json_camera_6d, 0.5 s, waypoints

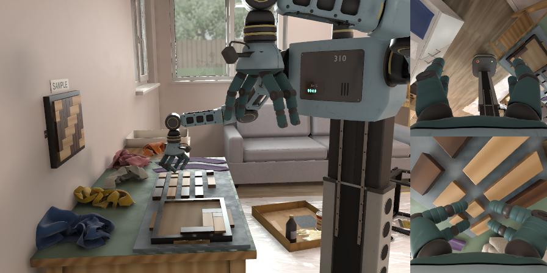R -128 154 1511, 2 98 19, -63 16 -76, 29, tips 19 -23 109, 19 23 109, -19 22 109, -19 -22 109. L 103 -39 667, 3 98 20, -66 -13 74, 112, tips 19 66 131, 19 -66 131, -19 -66 131, -19 66 131. Camera 491, -2 -98 -20
{"right": {"position": [-0.128, 0.154, 1.511], "rotation": [0.776, 0.101, -0.623, -0.631, 0.161, -0.759], "gripper": 0.029, "thumb": [0.019, -0.023, 0.109], "index": [0.019, 0.023, 0.109], "middle": [-0.019, 0.022, 0.109], "ring": [-0.019, -0.022, 0.109]}, "left": {"position": [0.103, -0.039, 0.667], "rotation": [-0.748, 0.149, -0.647, -0.664, -0.131, 0.737], "gripper": 0.112, "thumb": [0.019, 0.066, 0.131], "index": [0.019, -0.066, 0.131], "middle": [-0.019, -0.066, 0.131], "ring": [-0.019, 0.066, 0.131]}}

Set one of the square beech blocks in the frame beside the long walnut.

{"right": {"position": [-0.134, 0.156, 1.528], "rotation": [0.757, 0.115, -0.643, -0.653, 0.162, -0.740], "gripper": 0.029, "thumb": [0.019, -0.023, 0.109], "index": [0.019, 0.023, 0.109], "middle": [-0.019, 0.022, 0.109], "ring": [-0.019, -0.022, 0.109]}, "left": {"position": [0.103, -0.039, 0.666], "rotation": [-0.747, 0.150, -0.648, -0.665, -0.131, 0.735], "gripper": 0.112, "thumb": [0.019, 0.066, 0.131], "index": [0.019, -0.066, 0.131], "middle": [-0.019, -0.066, 0.131], "ring": [-0.019, 0.066, 0.131]}}
